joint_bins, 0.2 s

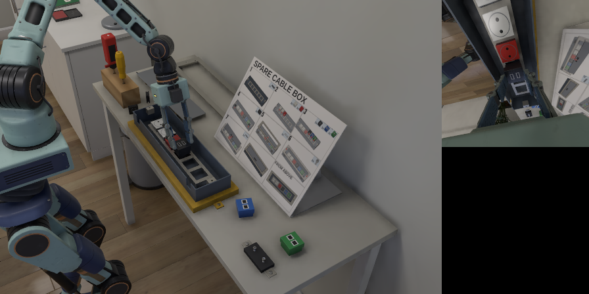R joints -53 52 -63 124 46 36 52, 426 -76 91, 0 -34 -94, 100 2 -1, 44. Torso joints 385. Base. Camera -25 -1100 974, 39 67 -64, 87 -50 0

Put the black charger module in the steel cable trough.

131 130 131 127 130 126 127 63 128 128 128 128
